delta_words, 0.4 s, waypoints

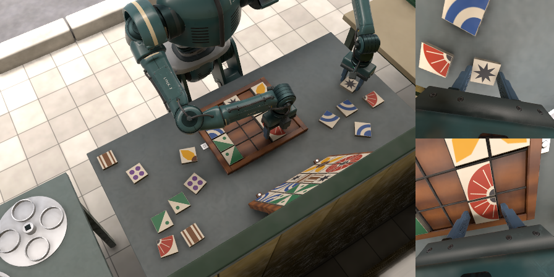R 202 1189 713, 0 100 0, 86 0 51, 70. L 508 1199 926, 1 100 0, -73 1 69, 56. Base. Camera 1220, -3 87 50, 100 3 0

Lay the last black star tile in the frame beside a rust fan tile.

R left 1 up 10 near 1 tipaway 0 L left 1 up 12 close 9 B500500500
